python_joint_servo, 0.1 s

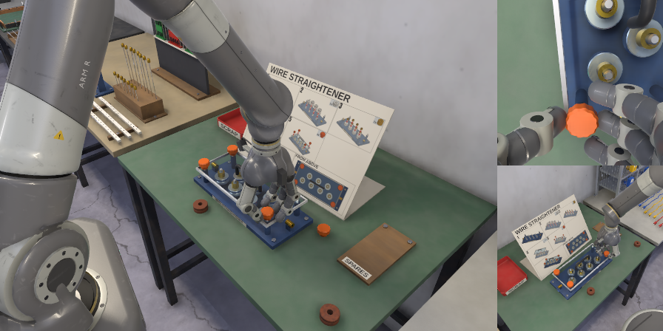R joints -36 30 -19 118 7 40 -9, 501 158 92, 0 0 -100, 100 6 0, 27, tips 0 -24 176, 30 16 176, 0 26 179, -30 16 176. Torso joints 767. Base. Camera 161 -420 725, 37 71 -60, 87 -48 -4
arm.servo_j([-0.632, 0.520, -0.338, 2.060, 0.116, 0.707, -0.157])
arm.gripper.move(0.027)
arm.move_thumb(0.000, -0.024, 0.176)
arm.move_index(0.030, 0.016, 0.176)
arm.move_middle(0.000, 0.026, 0.179)
arm.move_ring(-0.030, 0.016, 0.176)
torso.move(0.767)
base.move(0.000, 0.000, 0.000)

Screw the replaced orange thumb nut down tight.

arm.servo_j([-0.748, 0.545, -0.475, 2.053, 0.220, 0.743, 0.229])
arm.gripper.move(0.011)
arm.move_thumb(0.000, -0.014, 0.172)
arm.move_middle(0.000, 0.015, 0.176)
